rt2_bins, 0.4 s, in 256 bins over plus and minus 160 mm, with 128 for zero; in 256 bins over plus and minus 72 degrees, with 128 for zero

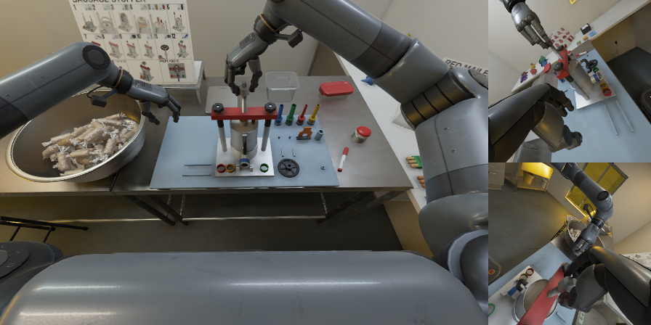R 571 0 331, 1 -2 -100, -13 99 -2, 26, tips 16 21 124, 25 65 125, 6 62 125, -13 40 67. L 550 259 233, 0 0 -100, -31 95 0, 42, tips 17 -17 123, 26 -77 124, 6 -76 124, -13 -41 66. Base. Head 0 58. Camera 120 0 654, 52 0 -85, -1 -100 0

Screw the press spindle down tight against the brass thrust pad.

0 129 127 127 130 127 49 234 129 141 125 127 121 126 128 125 126 128 128 126 128 128 128 128 128 128 143 128 128 128 128 128 128 128 128 128 128 128 128 128 128 128 128 128
